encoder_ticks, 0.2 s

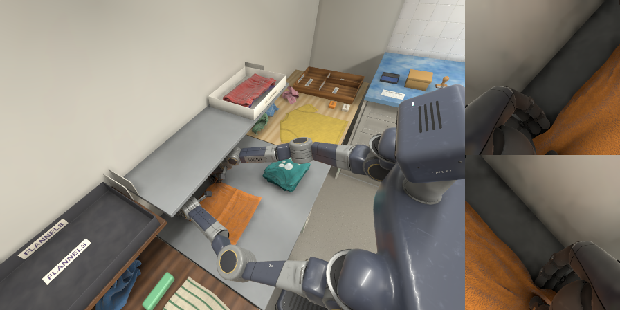R joints 7 68 -79 22 70 -36 2, 736 -120 14, 1 0 -100, 97 25 1, 15, tips 17 37 121, 20 64 123, 4 69 124, -13 68 122, -28 70 109. L joints 5 66 -69 22 61 -38 1, 736 110 16, 1 0 -100, -96 26 -1, 29, tips 15 -27 123, 21 -70 125, 4 -71 125, -13 -68 122, -28 -71 109. Torso joints 595. Base. Camera 186 433 978, 43 -56 -71, -84 -54 -8
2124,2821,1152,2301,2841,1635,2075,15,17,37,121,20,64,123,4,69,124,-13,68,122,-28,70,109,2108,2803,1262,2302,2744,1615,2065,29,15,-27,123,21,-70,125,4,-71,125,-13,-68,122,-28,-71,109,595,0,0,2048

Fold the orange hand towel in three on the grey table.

2125,2820,1151,2303,2840,1639,2076,9,17,39,120,21,62,123,4,66,124,-13,64,122,-28,66,109,2109,2800,1261,2302,2743,1620,2066,8,17,-41,120,21,-61,123,4,-66,124,-13,-66,122,-28,-68,109,594,0,0,2048
